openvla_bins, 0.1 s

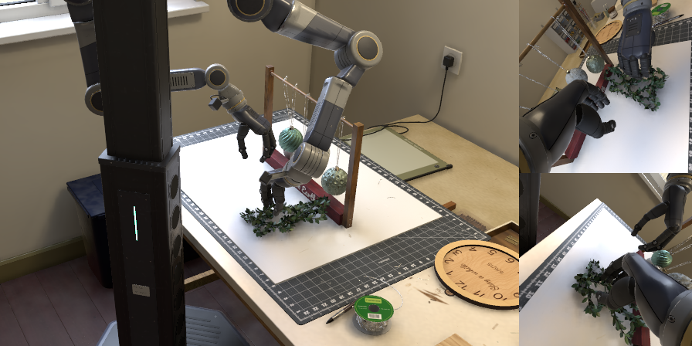R 32 87 1701, -7 82 56, -51 -51 69, 24, tips 15 26 124, 21 64 126, 4 66 125, -12 66 122, -28 68 110. L -14 -47 1801, -4 89 45, -97 -15 21, 34, tips 15 -22 124, 21 -71 126, 4 -71 126, -12 -72 122, -27 -74 109. Camera 1088, 3 -86 -51

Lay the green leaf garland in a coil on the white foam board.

128 128 128 128 128 128 41 128 129 128 128 127 128 128 127 128 128 127 128 129 127 128 128 128 128 128 128 128 90 128 128 128 128 128 128 128 128 128 128 128 128 128 128 128
